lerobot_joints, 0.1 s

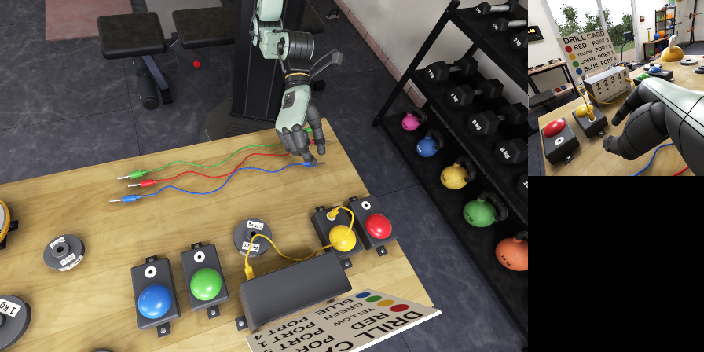R joints -17 -3 127 -5 -63 62, 597 178 108, 44 60 -67, 85 -51 10, 11, tips 20 35 149, 21 78 150, 8 52 87, -13 49 79. Torso joints 568. Base. Camera 1031 34 679, -52 4 -85, -12 99 12
{"j1.pos": -16.6, "j2.pos": -3.1, "j3.pos": 127.4, "j4.pos": -5.4, "j5.pos": -62.7, "j6.pos": 61.5, "grip.pos": 10, "thumb_x.pos": 19.8, "thumb_y.pos": 34.8, "thumb_z.pos": 149.0, "index_x.pos": 20.6, "index_y.pos": 78.0, "index_z.pos": 150.3, "middle_x.pos": 8.4, "middle_y.pos": 52.4, "middle_z.pos": 86.8, "ring_x.pos": -13.4, "ring_y.pos": 48.7, "ring_z.pos": 79.2, "t1.pos": 567.5, "forward.pos": 0.0, "left.pos": 0.0, "turn_left.pos": 0.0}

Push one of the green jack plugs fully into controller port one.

{"j1.pos": -11.2, "j2.pos": -2.8, "j3.pos": 130.1, "j4.pos": 6.8, "j5.pos": -67.7, "j6.pos": 47.2, "grip.pos": 10, "thumb_x.pos": 19.6, "thumb_y.pos": 34.9, "thumb_z.pos": 149.0, "index_x.pos": 20.5, "index_y.pos": 77.0, "index_z.pos": 149.5, "middle_x.pos": 7.9, "middle_y.pos": 52.5, "middle_z.pos": 88.5, "ring_x.pos": -13.5, "ring_y.pos": 48.7, "ring_z.pos": 78.7, "t1.pos": 567.5, "forward.pos": 0.0, "left.pos": 0.0, "turn_left.pos": 0.0}
